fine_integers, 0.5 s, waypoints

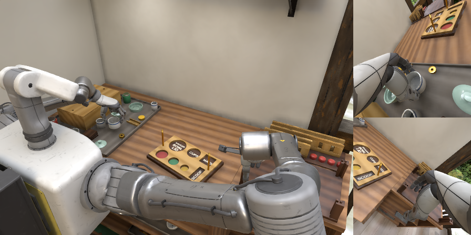R 447 -442 176, 0 0 -100, 100 9 0, 70, tips 12 8 134, 25 94 136, 6 94 135, -11 94 131. L 575 270 68, 1 -2 -100, -68 73 -2, 53, tips 13 -15 134, 26 -83 135, 7 -84 135, -11 -43 66. Base. Camera -247 -572 866, 71 41 -57, 49 -87 -2
44657,-44151,17642,-21130,-23201,52,6969,1161,794,13388,2465,9413,13572,643,9354,13534,-1125,9421,13132,57535,27002,6835,-11515,29176,-345,5261,1272,-1491,13407,2587,-8336,13539,655,-8407,13528,-1079,-4340,6583,0,0,0

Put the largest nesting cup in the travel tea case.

44653,-44149,17643,-21130,-23201,46,6985,1136,740,13380,2463,9409,13575,645,9337,13531,-1129,9444,13133,57887,19416,14658,-12810,28607,-304,3778,1378,-3320,13199,2480,-7426,13429,649,-7499,13337,-1083,-4525,6084,-18,10,0
